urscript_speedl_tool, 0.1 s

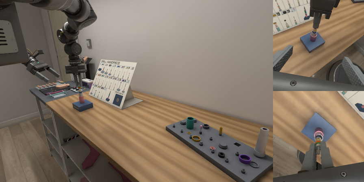R -364 233 902, 0 100 0, 99 0 11, 11. L -506 180 883, 74 68 -1, -2 0 -100, 110. Camera 390, -2 31 95, 100 5 0

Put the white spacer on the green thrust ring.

speedl(in_tool([0.000, 0.000, 0.000, 0.00, 0.00, 0.00]), a=5) # right
rq_move(214) # right
speedl(in_tool([0.000, 0.000, 0.000, 0.00, 0.00, 0.00]), a=5) # left
rq_move(0) # left
